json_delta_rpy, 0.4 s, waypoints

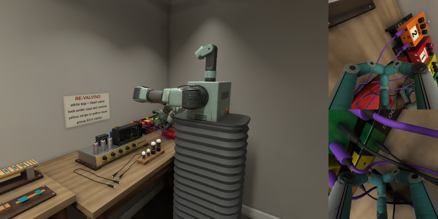R 562 -347 15, 57 1 -82, -82 -2 -57, 1, tips 0 -9 129, 8 1 134, -8 1 134. L 483 -93 121, 63 0 -78, 78 -1 63, 2, tips 0 9 130, 6 -2 134, -11 -3 133. Base. Camera -318 1007 482, 54 -82 -17, -84 -55 1

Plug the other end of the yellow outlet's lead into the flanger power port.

{"right": {"position": {"x": 9.9, "y": 0.2, "z": 2.4}, "rotation": {"roll": 0.0, "pitch": -0.4, "yaw": -1.0}, "grip": 0.02, "thumb": {"thumb_x": 0.0, "thumb_y": 7.0, "thumb_z": -4.4}, "index": {"index_x": -18.7, "index_y": -7.5, "index_z": -15.6}, "middle": {"middle_x": 20.0, "middle_y": -7.4, "middle_z": -16.5}}, "left": {"position": {"x": 0.1, "y": 0.0, "z": 0.1}, "grip": 0.00, "thumb": {"thumb_x": 0.0, "thumb_y": -5.0, "thumb_z": -2.5}, "index": {"index_x": -13.8, "index_y": 7.0, "index_z": -11.6}, "middle": {"middle_x": 13.0, "middle_y": 4.9, "middle_z": -9.6}}, "base": {"forward": 0.1, "left": 0.2, "turn_left": 0.0}}
